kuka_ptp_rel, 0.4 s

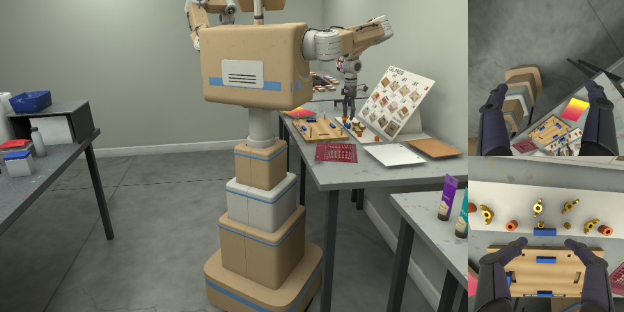R joints 100 26 -123 89 -61 9 -65, 420 -254 895, -1 0 -100, -79 -62 1, 62, tips 0 -39 146, 0 39 147. L joints 144 42 -143 90 -79 37 -64, 392 429 1131, 0 0 -100, 99 -12 0, 126, tips 0 75 146, 0 -74 147. Torso joints 554. Base. Camera -1214 -738 1412, 74 54 -40, 57 -82 -6

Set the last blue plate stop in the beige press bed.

R: PTP_REL {A1 -1.33, A2 -0.34, A3 -0.33, A4 -1.37, A5 0.81, A6 -0.38, A7 -0.51}
R: GRIP(62.2)
